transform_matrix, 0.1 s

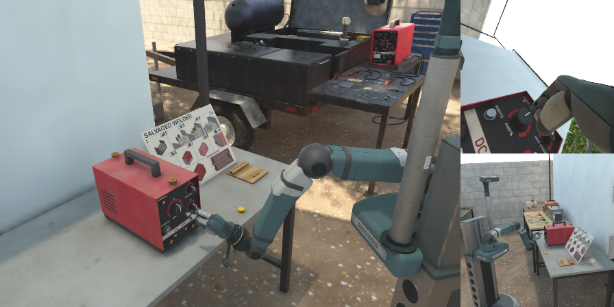R 230 685 145, 58 80 16, -48 18 86, 0, tips 23 46 81, 17 52 126, 6 43 75. Base. Camera -674 730 816, 87 -17 -46, -20 -98 -2
matrix: -0.655 -0.483 0.581 0.230 0.574 0.182 0.798 0.685 -0.491 0.856 0.158 0.145; gripper: 0.000; thumb: 0.023 0.046 0.081; index: 0.017 0.052 0.126; middle: 0.006 0.043 0.075
base: 0.000 0.000 0.000

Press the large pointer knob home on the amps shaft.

matrix: -0.655 -0.483 0.582 0.232 0.574 0.182 0.798 0.688 -0.491 0.857 0.158 0.145; thumb: 0.021 0.045 0.080; index: 0.017 0.047 0.124
